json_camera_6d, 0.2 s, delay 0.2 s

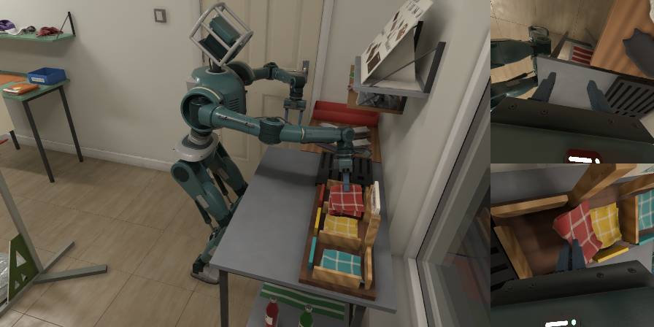R 398 95 1300, 8 99 13, -28 15 -95, 4. L 251 -219 1753, -7 92 38, 96 17 -24, 60. Base. Camera 1629, 2 -85 -52
{"right": {"position": [0.398, 0.095, 1.300], "rotation": [0.958, -0.041, -0.284, -0.275, 0.151, -0.949], "gripper": 0.004}, "left": {"position": [0.251, -0.219, 1.753], "rotation": [0.281, -0.349, 0.894, 0.957, 0.170, -0.235], "gripper": 0.060}, "base": [0.000, 0.000, 0.000]}

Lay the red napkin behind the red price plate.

{"right": {"position": [0.403, 0.105, 1.327], "rotation": [0.961, -0.042, -0.272, -0.267, 0.096, -0.959], "gripper": 0.006}, "left": {"position": [0.252, -0.219, 1.753], "rotation": [0.281, -0.349, 0.894, 0.957, 0.170, -0.235], "gripper": 0.060}, "base": [0.000, 0.000, 0.000]}
